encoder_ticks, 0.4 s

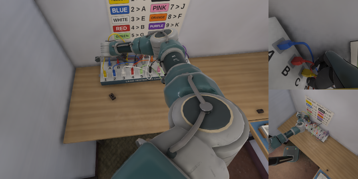R joints 69 47 -95 65 36 -76 64, 596 -459 89, -34 -42 -84, 79 -62 -1, 14, tips 15 27 125, 15 67 126, 7 43 74, -10 40 66, -21 39 60. Torso joints 791. Base. Head -45 57. Camera 104 -54 698, 38 -38 -84, -71 -71 0
2832,2582,963,2790,2454,1181,2779,14,15,27,125,15,67,126,7,43,74,-10,40,66,-21,39,60,791,0,0,2048,1538,2700

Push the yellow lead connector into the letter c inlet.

2830,2587,963,2797,2452,1180,2782,3,15,34,125,16,59,126,7,43,74,-10,40,66,-21,39,60,791,0,0,2048,1538,2700
